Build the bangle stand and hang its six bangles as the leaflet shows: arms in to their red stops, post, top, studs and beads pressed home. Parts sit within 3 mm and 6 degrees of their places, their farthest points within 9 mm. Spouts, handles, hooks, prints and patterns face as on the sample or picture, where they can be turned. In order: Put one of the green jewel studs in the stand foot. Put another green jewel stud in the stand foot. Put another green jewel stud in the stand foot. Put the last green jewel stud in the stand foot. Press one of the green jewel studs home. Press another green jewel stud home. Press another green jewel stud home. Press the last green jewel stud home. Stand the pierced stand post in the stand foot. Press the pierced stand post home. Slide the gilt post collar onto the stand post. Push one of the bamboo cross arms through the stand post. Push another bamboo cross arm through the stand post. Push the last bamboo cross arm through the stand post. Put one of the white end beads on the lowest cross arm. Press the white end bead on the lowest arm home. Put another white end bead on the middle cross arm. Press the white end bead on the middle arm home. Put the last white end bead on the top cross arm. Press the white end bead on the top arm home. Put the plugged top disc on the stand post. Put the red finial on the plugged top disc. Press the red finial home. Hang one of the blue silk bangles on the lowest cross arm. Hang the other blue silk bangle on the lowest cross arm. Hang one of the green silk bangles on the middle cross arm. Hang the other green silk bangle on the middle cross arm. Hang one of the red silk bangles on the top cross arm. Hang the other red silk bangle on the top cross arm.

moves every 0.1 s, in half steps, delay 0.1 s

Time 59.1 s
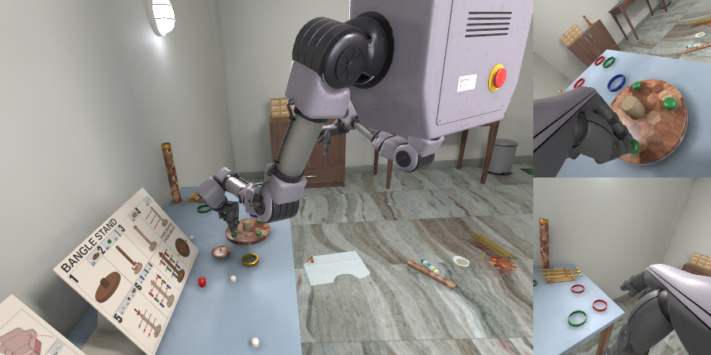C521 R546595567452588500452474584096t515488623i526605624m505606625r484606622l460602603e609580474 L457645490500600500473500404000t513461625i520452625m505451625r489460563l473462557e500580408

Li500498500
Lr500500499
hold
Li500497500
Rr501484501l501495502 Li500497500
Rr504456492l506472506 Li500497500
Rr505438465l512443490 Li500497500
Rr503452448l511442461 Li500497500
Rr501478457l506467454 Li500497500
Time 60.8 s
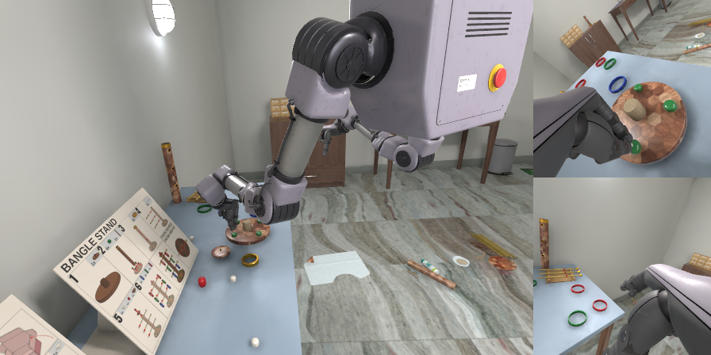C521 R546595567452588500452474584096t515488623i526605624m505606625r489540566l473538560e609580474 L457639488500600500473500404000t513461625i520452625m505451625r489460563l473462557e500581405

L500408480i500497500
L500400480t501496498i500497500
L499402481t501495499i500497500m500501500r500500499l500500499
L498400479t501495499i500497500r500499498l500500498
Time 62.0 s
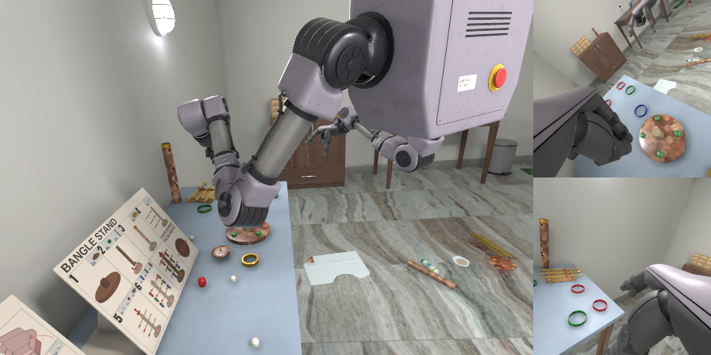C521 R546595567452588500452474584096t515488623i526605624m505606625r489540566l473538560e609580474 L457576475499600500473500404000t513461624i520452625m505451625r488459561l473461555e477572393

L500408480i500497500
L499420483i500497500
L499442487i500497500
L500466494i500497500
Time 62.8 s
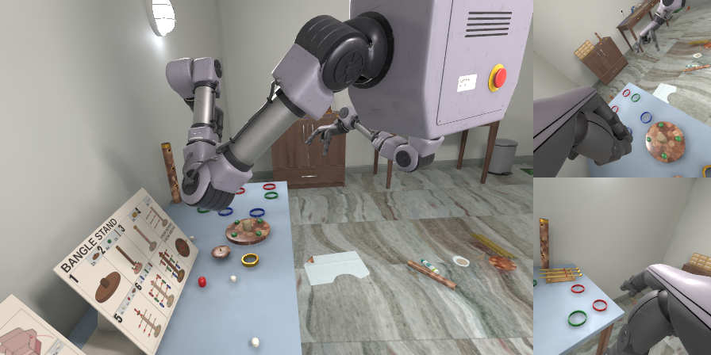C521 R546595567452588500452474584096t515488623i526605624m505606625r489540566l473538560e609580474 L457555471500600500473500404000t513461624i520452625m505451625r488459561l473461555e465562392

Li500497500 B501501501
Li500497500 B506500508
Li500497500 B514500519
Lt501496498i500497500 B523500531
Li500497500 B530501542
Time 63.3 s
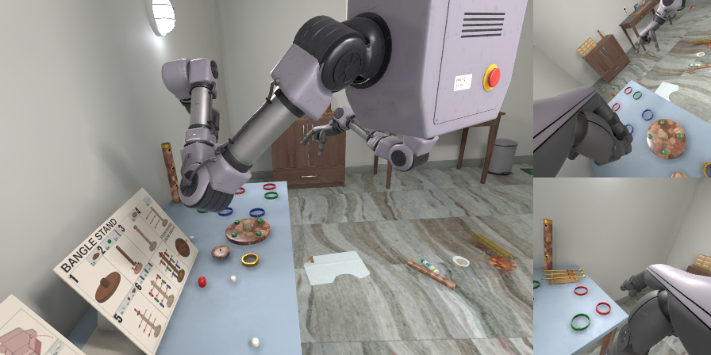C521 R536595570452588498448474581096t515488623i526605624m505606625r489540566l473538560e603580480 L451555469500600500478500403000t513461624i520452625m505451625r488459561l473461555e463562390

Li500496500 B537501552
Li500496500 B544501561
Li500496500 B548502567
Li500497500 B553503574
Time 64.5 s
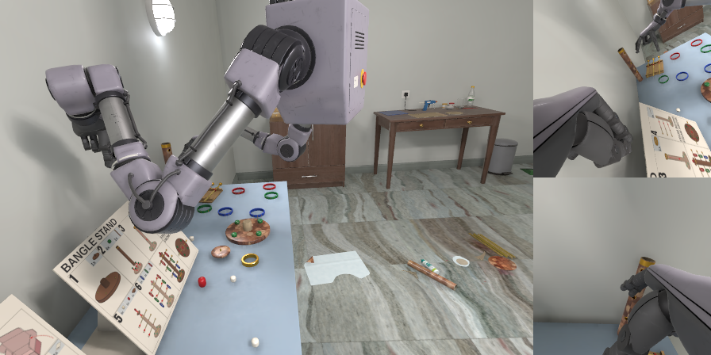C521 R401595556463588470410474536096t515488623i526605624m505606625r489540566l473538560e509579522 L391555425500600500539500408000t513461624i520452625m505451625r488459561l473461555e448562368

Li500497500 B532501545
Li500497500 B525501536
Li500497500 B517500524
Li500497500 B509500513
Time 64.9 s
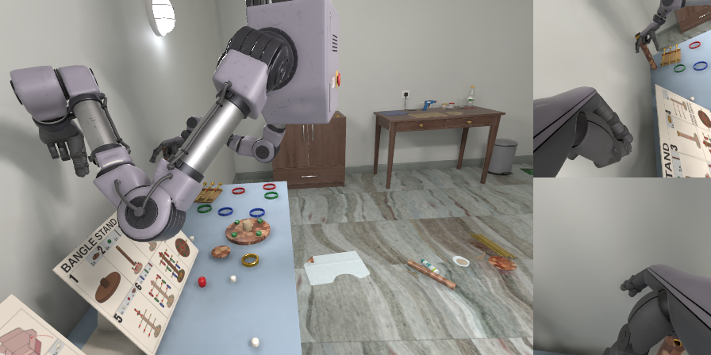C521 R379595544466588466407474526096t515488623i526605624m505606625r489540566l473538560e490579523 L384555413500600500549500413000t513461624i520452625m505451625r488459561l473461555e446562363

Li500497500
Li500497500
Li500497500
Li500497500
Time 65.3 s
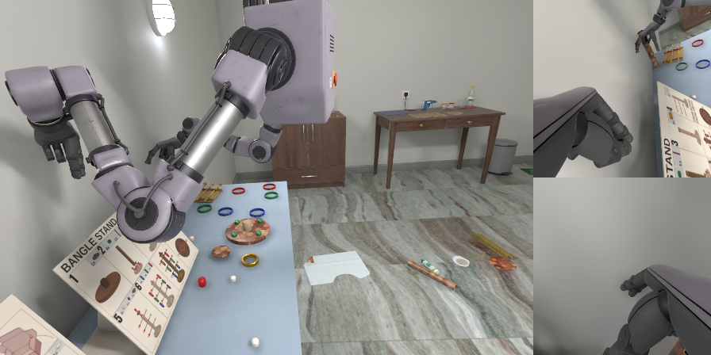C521 R378595544466588466407474525096t515488623i526605624m505606625r489540566l473538560e489580523 L384555412500600500549500413000t513461624i520452625m505451625r488459561l473461555e447562363

Li500497500
Li500497500
Li500497500
Li500497500
Li500497500
Li500496500
R503498501502498499500t500503501i500497501m500497500 Li500496500
R507492506504494500500t500507501i499493501m500493500 Li500497500
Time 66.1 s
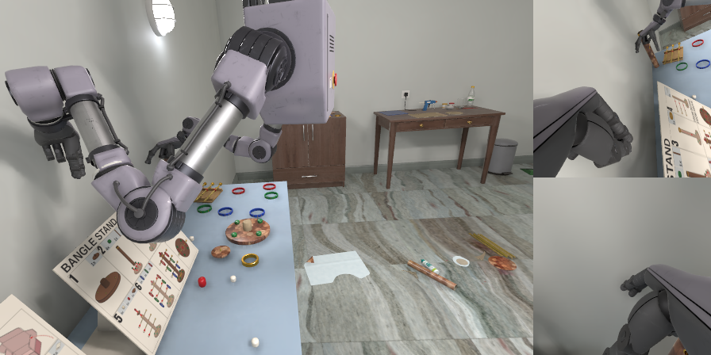C521 R378595544467588466407474524096t515488623i526605625m505606625r489540566l473538560e489580523 L384555412500600500549500413000t513461624i520452625m505451625r488459561l473461555e446562363

R514482513509488501500t500510501i499490501m500490500 Li500497500
R522472521513482501500t500511501i499490500m500489500 Li500497500
R525466528519474503500t500510500i499491500m500489500 Li500497500
R526464530522472501500t500510500i499490500m500489500 Li500497500
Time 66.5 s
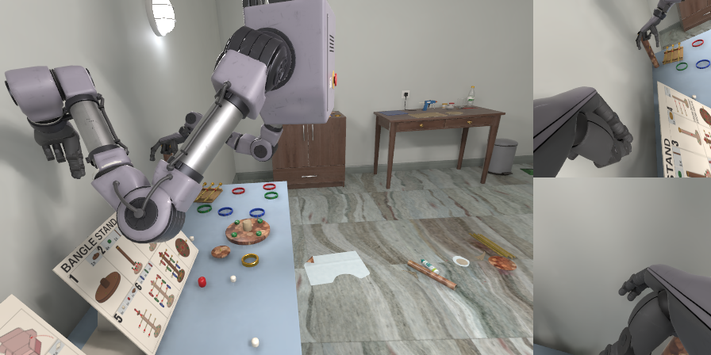C521 R382590548470591471405471510077t515501625i525592626m505593625r489540566l473538560e491579530 L384555412500600500549500413000t513461624i520452625m505451625r488459561l473461555e446562363

R524464531522472501500t500510500i499490500m500490500 Li500497500
R520466531520472502500t500512500i500494500r500500499l500500499 Li500497500
R516470532522470500500t499500500i500501500m500499500r500500499l500499500 Li500497500
R511472532522470500500t500501500i500499500m500498500r500499500l500500501 Li500497500
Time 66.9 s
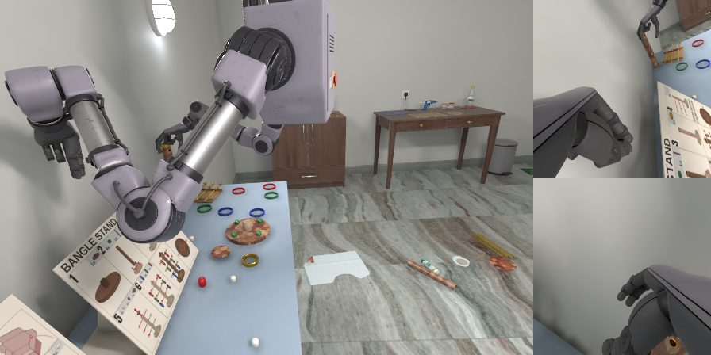C521 R387583555474595481406471484057t515512625i524584626m505584625r489540566l473537559e491575541 L384555412500600500549500413000t513461624i520452625m505451625r488459561l473461555e446562363

R506476530520472502500t500510499i500493499m500494499r500500499l500500499 Li500497500
R504478531520472502500t502528495i499485498m500486497r500500497l500500498 Li500497500
R502480532522472501500t500499500i500501500m500501500r500501500l500501500 Li500497500
R496480532522472501500i500505501m500505501l500500501 Li500497500
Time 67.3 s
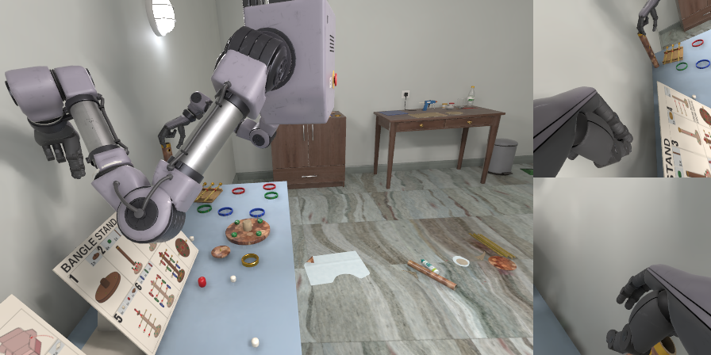C521 R388578562476597491412474460032t516528623i523574625m505575624r489540564l473537558e488570549 L384555412500600500549500413000t513461624i520452625m505451625r488459561l473461555e446562363

R493484529522472501500i501508501r500500502 Li500497500
R489486531522472501500 Li500497500
R486490530522472500500 Li500497500
R483492531522472501500 Li500497500
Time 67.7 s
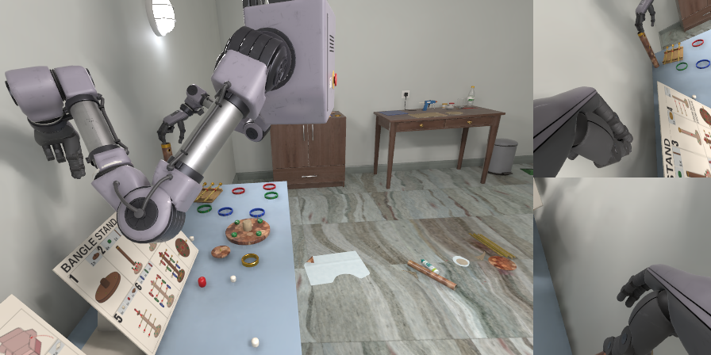C521 R386575569476597502423482438056t515512625i524582626m505582625r489540566l473537559e481563553 L384555412500600500549500413000t513461624i520452625m505451625r488459561l473461555e446562363

R478494531522472501500 Li500497500
R475498532522472501500 Li500497500
R472498531522472501500 Li500497500
R471500530520474502500 Li500497500
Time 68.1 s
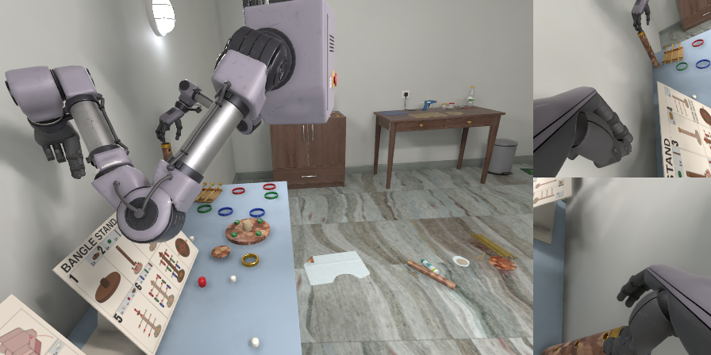C521 R381574577473595512439492421056t515512625i524582626m505582625r489540566l473537559e472555553 L384555412500600500549500413000t513461624i520452625m505451625r488459561l473461555e446562363

R473500524518478501500 Li500497500
R481502517513486499500 Li500497500
R490500507506492500500 Li500497500
Li500497500
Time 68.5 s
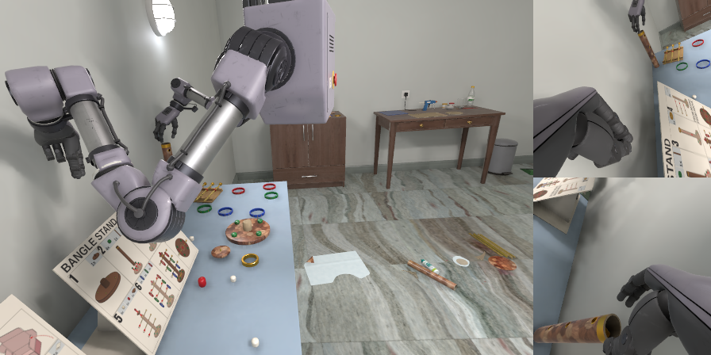C521 R376574581471594517449500414056t515512625i524582626m505582625r489540566l473537559e465548553 L384555412500600500549500413000t513461624i520452625m505451625r488459561l473461555e446562363

R500500500 Li500497500
Li500497500
Li500497500
R498504501 Li500497500
R497510503 Li500497500
R496520506 Li500497500
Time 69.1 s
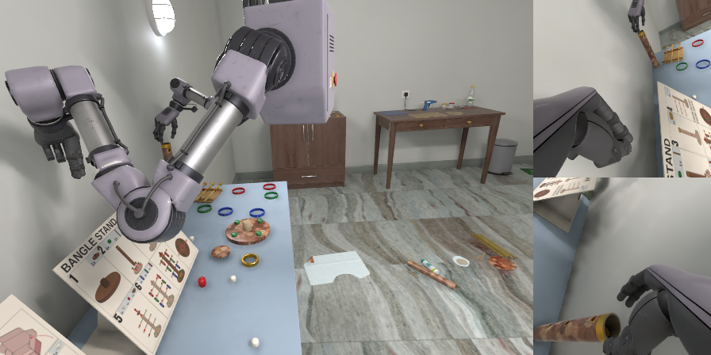C521 R376575581471594517449500414056t515512625i524582626m505582625r489540566l473537559e465548553 L384555412500600500549500413000t513461624i520452625m505451625r488459561l473461555e446562363

R494532507 Li500497500
R492536508 Li500497500
R492534508503500501500 Li500497500
R492528508 Li500497500
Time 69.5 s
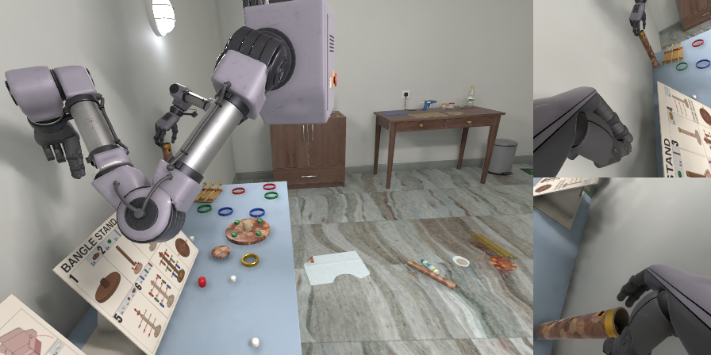C521 R374582583470594518449500414056t515512625i524582626m505582625r489540566l473537559e464547552 L384555412500600500549500413000t513461624i520452625m505451625r488459561l473461555e446562363

R493524505 Li500497500
R495516504t500504500i500497500m500497500 Li500497500
R496510502t500506500i500495500m500495500 Li500497500
R498506501 Li500497500
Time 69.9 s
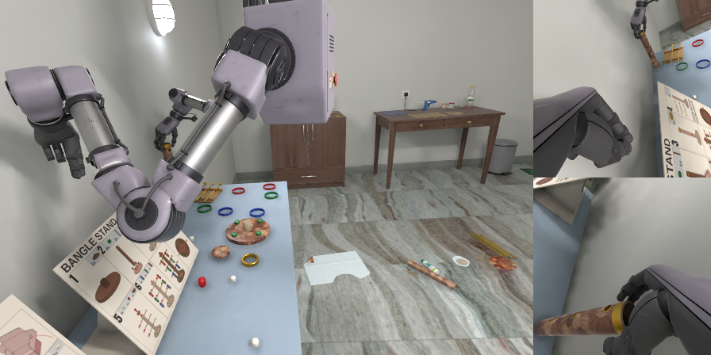C521 R373586583470594518449500414051t515514625i523580626m505580625r489540566l473537559e463546552 L384555412500600500549500413000t513461624i520452625m505451625r488459561l473461555e446562363

Rt500505500i500495500m500495500 Li500497500
Rt500504500i499494500m500495500 Li500497500
Rt500504500m500495500 Li500497500
Rt500504500i499494500m500495500 Li500497500
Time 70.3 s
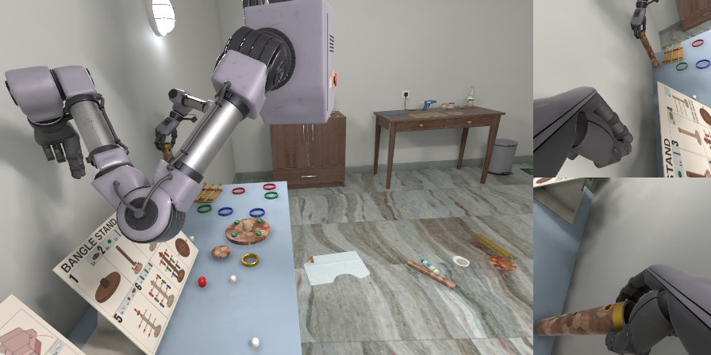C521 R373586583470594518449500414040t515519625i523574626m505574625r489540566l473537559e463546552 L384555412500600500549500413000t513461624i520452625m505451625r488459561l473461555e446562363

Rt500499500i500499500m500495500 Li500497500
Rt501508498i500495499m500497499 Li500497500
Rt502525493i499488497m500491496r500500498l500500498 Li500497500
R500498500t504540485i498481494m500484493r500500497 Li500497500
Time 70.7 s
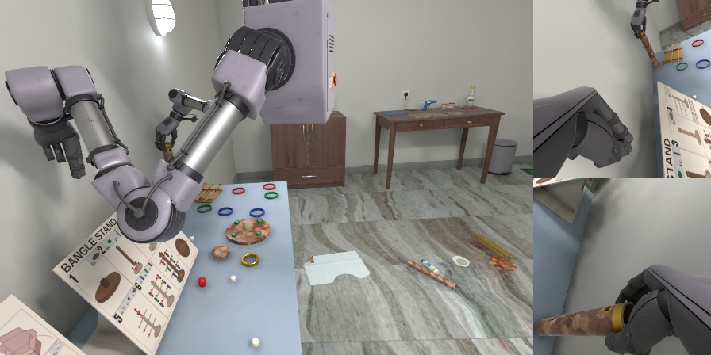C521 R373587583470594518449500414036t515521624i523572625m505572625r489540565l473537559e463546552 L384555412500600500549500413000t513461624i520452625m505451625r488459561l473461555e446562363

R502490499500502500500t504541484i498479494m500482493l500500497 Li500497500
R508476499500508500500t505540484i498477493m500480492r500500497 Li500497500
R517462495500514500500r500500497l500500498 Li500497500
R529450492500522500500l500500498 Li500497500
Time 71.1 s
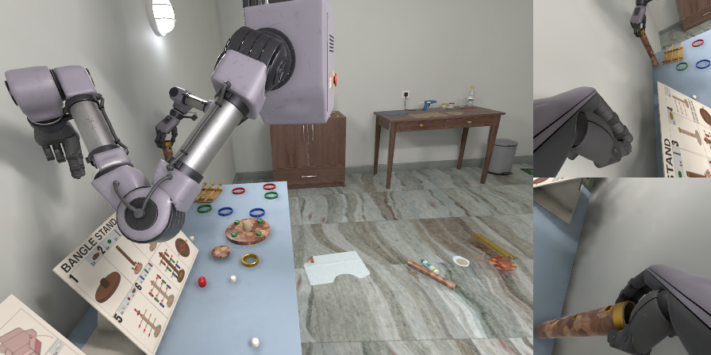C521 R375582583471594520444501417034t514523624i523571625m505571625r489540561l473537556e466549552 L384555412500600500549500413000t513461624i520452625m505451625r488459561l473461555e446562363

R540446492500530500500i498478493r500500497l500500498 Li500497500
R546450491500534500500 Li500497500
R548458491500534500500r500501497l500501498 Li500497500
R550466490500534500500 Li500497500
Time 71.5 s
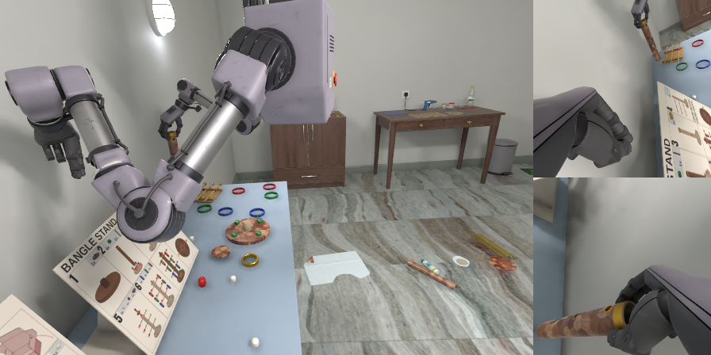C521 R385571581477594527426501433034t514523624i523571625m505571625r488540558l473538554e475559552 L384555412500600500549500413000t513461624i520452625m505451625r488459561l473461555e446562363

R553474491499534498500 Li500497500
R557482491499534498500r500501499l500501498 Li500497500
R559488490500534500500 Li500497500
R563496489500534500500 Li500497500
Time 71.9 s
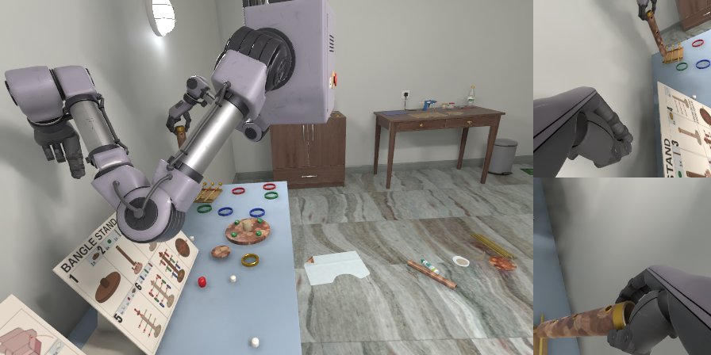C521 R397567579484594532411501454034t514523624i523571625m505571625r488542557l473539552e485567551 L384555412500600500549500413000t513461624i520452625m505451625r488459561l473461555e446562363

R566500487500534500500t506540484r500501499l500501499 Li500497500
R567502485499534498500 Li500497500
R568502482499532498500 Li500497500
R558504484499526498500 Li500497500
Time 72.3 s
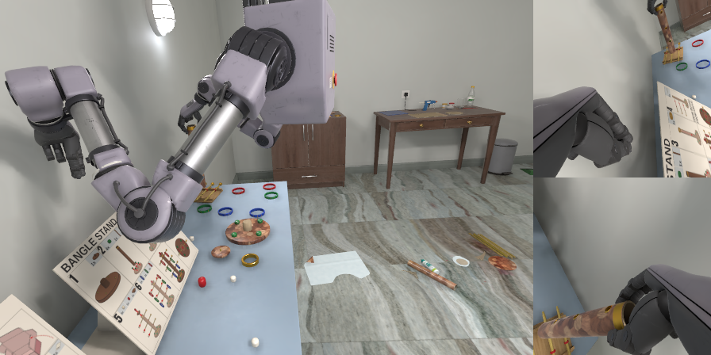C521 R412567576492594534403501477034t515523624i523571625m505571625r488543556l472540551e496574548 L384555412500600500549500413000t513461624i520452625m505451625r488459561l473461555e446562363

R541504489502518499500 Li500497500
R522502495 Li500497500
R509500496499504498500 Li500497500
Li500497500
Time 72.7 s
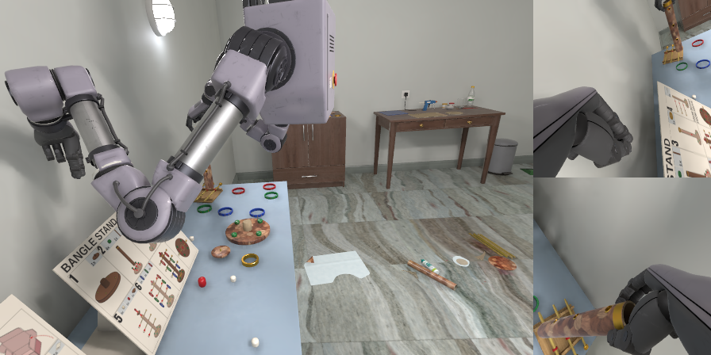C521 R418568575496593535401501486034t515523624i523571625m505571625r488543556l472540551e500576546 L384555412500600500549500413000t513461624i520452625m505451625r488459561l473461555e446562363

Li500497500
R498500501 Li500497500
Li500497500 B498502500
Li500497500 B493506500
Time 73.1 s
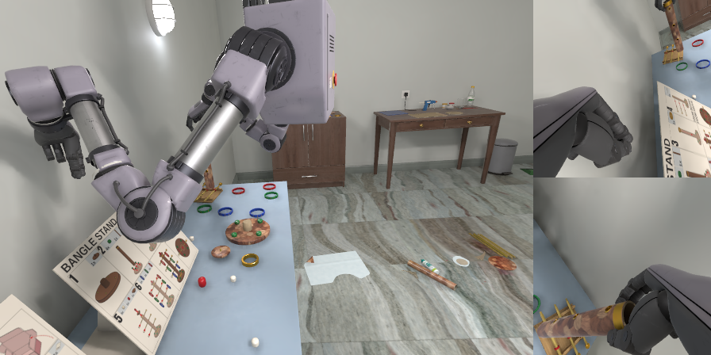C521 R418567575496594535401501486034t515523624i523571625m505571625r488543556l472540551e499576546 L384555412500600500549500413000t513461624i520452625m505451625r488459561l473461555e447562363

Li500497500 B485513500
Li500497500 B477521500
Li500497500 B469527499
Li500497500 B463533499
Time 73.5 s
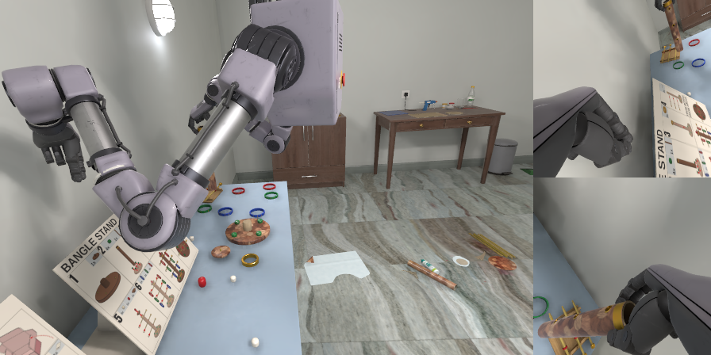C521 R425567565496594535401501486034t515523624i523571625m505571625r488543556l472540551e506576536 L390555402500600500549500413000t513461624i520452625m505451625r488459561l473461555e453562353

Li500497500 B457537499
Li500497500 B453541499
Li500497500 B451543499
Li500497500 B449545499
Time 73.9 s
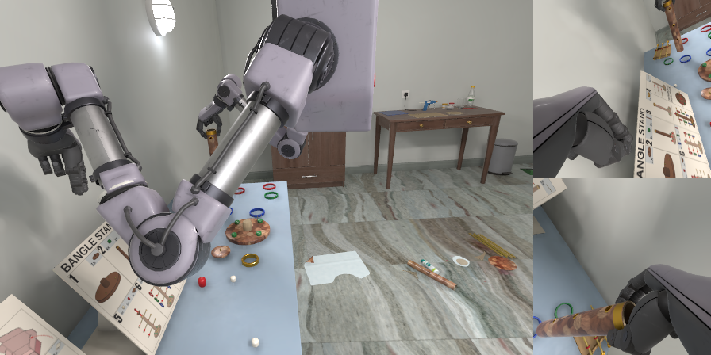C521 R440567543497594535401501486034t515523624i523571625m505571625r488543556l472540551e521576514 L405555381500600500549500413000t513461624i520452625m505451625r488459561l473461555e467562331

Li500497500 B449545500
Li500497500 B450545500
Li500497500 B452542499
Li500497500 B457538499
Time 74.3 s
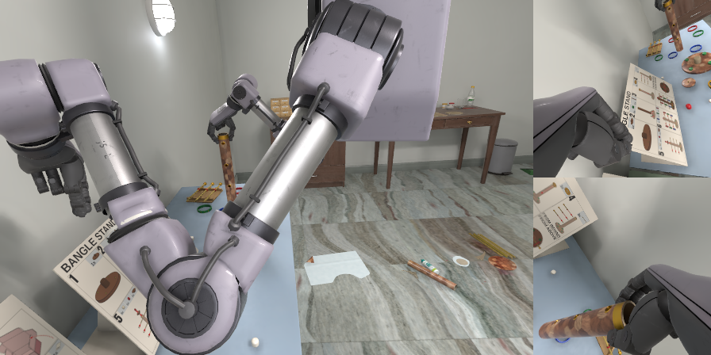C521 R456568519497594535401501486034t515522624i523571625m505571625r488543556l472540551e536576490 L421555356500600500549500413000t513461624i520452625m505451625r488459561l473461555e483562307

Li500497500 B461534499
Li500497500 B468529499
Li500497500 B475523500
Li500497500 B481517500
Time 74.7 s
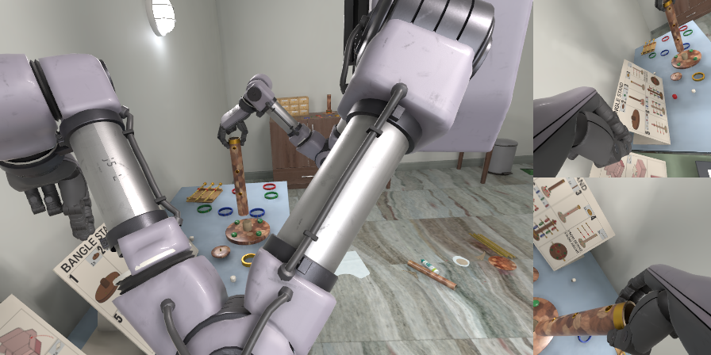C521 R467568503497594535401501487034t515523624i523571625m505571625r488543556l472540551e547576474 L431555340500600500549500413000t513461624i520452625m505451625r488459561l473461555e493562290

Li500497500 B489509500
Li500497500
Li500497500
Li500497500
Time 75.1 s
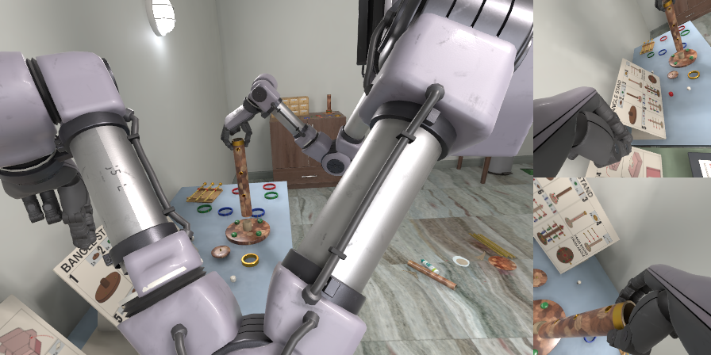C521 R469567500497594535401501487034t515522624i523571625m505571625r488543556l472540551e549576471 L433555338500600500549500413000t513461624i520452625m505451625r488459561l473461555e495562288

Li500497500
Li500497500
Li500497500
Li500497500
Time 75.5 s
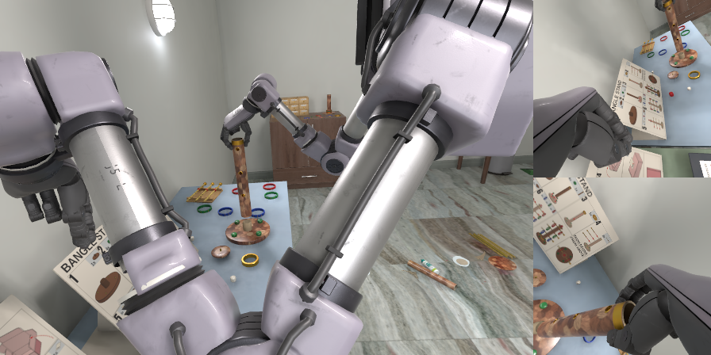C521 R469568500497594535401501487034t515522624i523571625m505571625r488543556l472540551e549576471 L433555338500600500549500413000t513461624i520452625m505451625r488459561l473461555e495562288

Li500497500
Li500497500
Li500497500
R500502500 Li500497500
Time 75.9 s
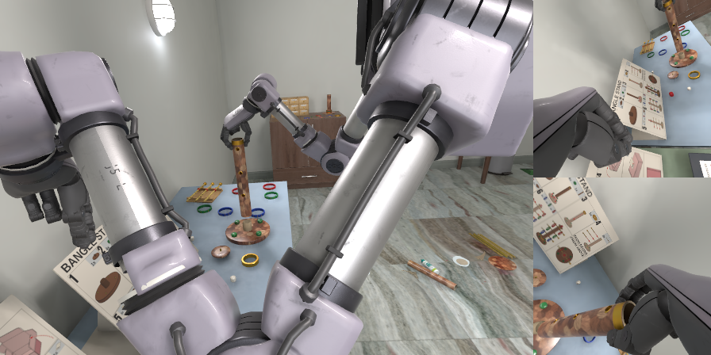C521 R469568500497594535401501487034t515522624i523571625m505571625r488543556l472540551e549576471 L433555338500600500549500413000t513461624i520452625m505451625r488459561l473461555e495562288

R500508500500502500500 Li500497500
R501516502497502499500 Li500497500
R499526503497504499500 Li500497500
R500530504497504499500 Li500497500
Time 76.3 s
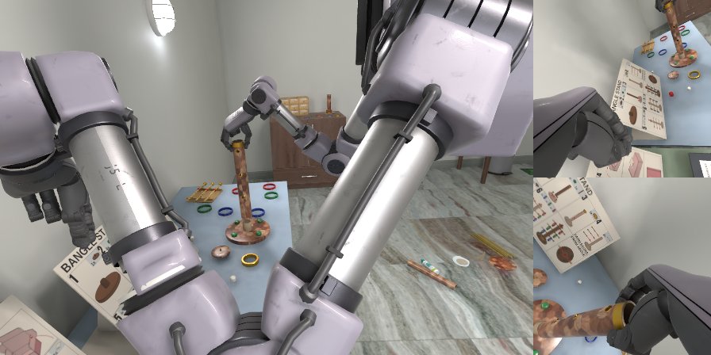C521 R469571500498594534401502488034t515522624i523571625m505571625r488543556l472540551e551577470 L433555338500600500549500413000t513461624i520452625m505451625r488459561l473461555e495562288

R500532500 Li500497500
R501528502 Li500497500
R500530500 Li500497500
R504540498 Li500497500
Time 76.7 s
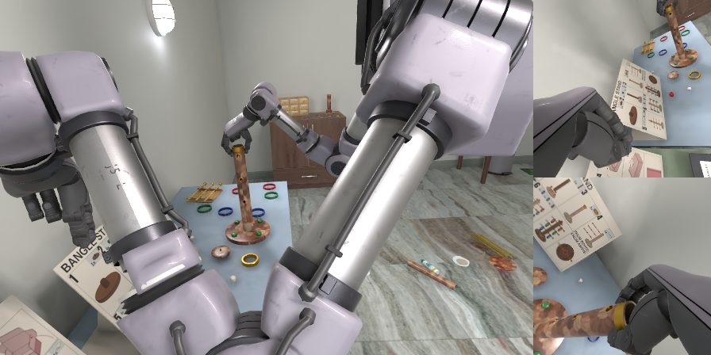C521 R468574501497594534401501489034t513522624i523570625m505571624r488543556l472540551e553578469 L433555338500600500549500413000t513461624i520452625m505451625r488459561l473461555e495562288

R505548496 Li500497500
R507554495t507541483m500481493 Li500497500
R508550494 Li500497500
R507538495 Li500497500
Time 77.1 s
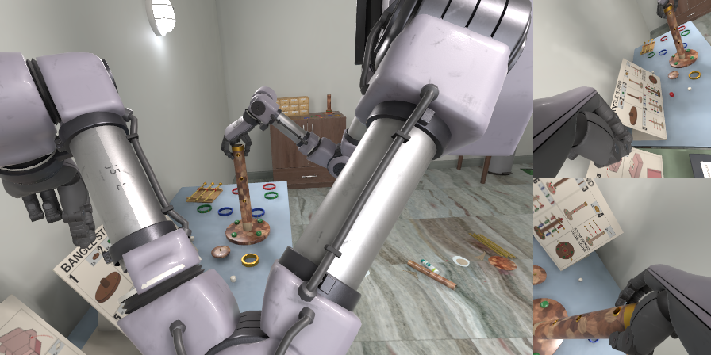C521 R468578501496594535401500489033t510521624i522567624m505571624r488543556l472540551e555579467 L433555338500600500549500413000t513461624i520452625m505451625r488459561l473461555e495562288

R507534495 Li500497500
Li500497500
Li500497500
Li500497500
R508532494 Li500497500
R508526494 Li500497500
R508516494 Li500497500
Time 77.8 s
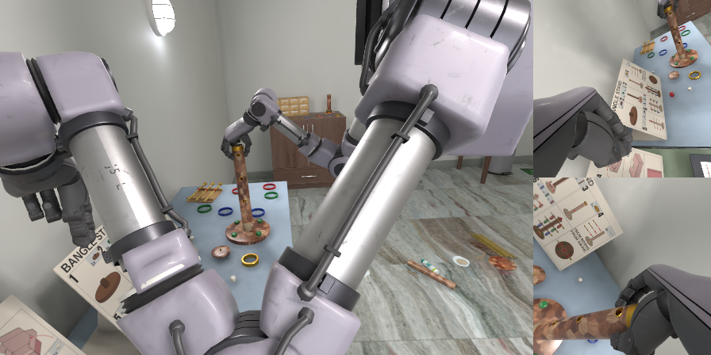C521 R468578501496594535401500489033t509521623i522567624m505571624r488543556l472540551e555579467 L433555338500600500549500413000t513461624i520452625m505451625r488459561l473461555e495562288

R507500495 Li500496500
R506484498 Li500496500
R503468501 Li500497500
R499460503 Li500497500
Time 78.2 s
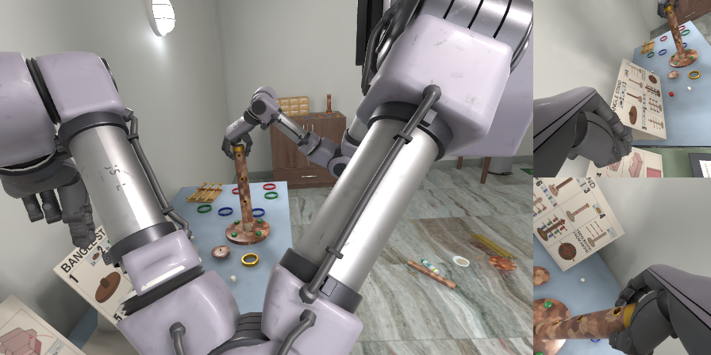C521 R469576500498594533401502489033t511522624i522568625m505572624r488543556l472540551e553578469 L433555337500600500549500413000t513461624i521452625m505451625r488459561l473461555e495562288

R498472501 Li500497500
R499484498 Li500497500
Rt506541485m500480493 Li500497500
Li500497500
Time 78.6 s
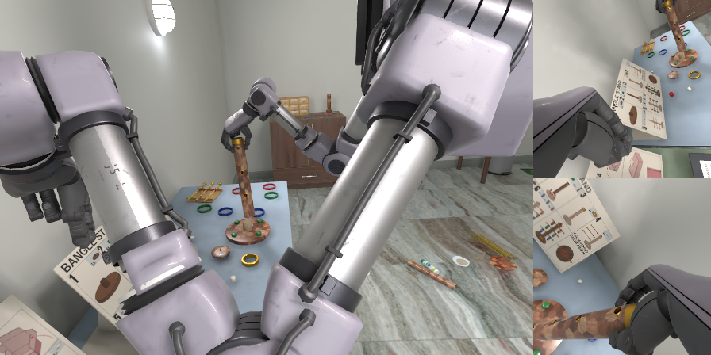C521 R469570500498594533401502489033t511522624i522568625m505572624r488543556l472540551e550576471 L433555338500600500549500413000t513461624i520452625m505451625r488459561l473461555e495562288

R500500500 Li500497500
Li500497500
Li500497500
Li500497500
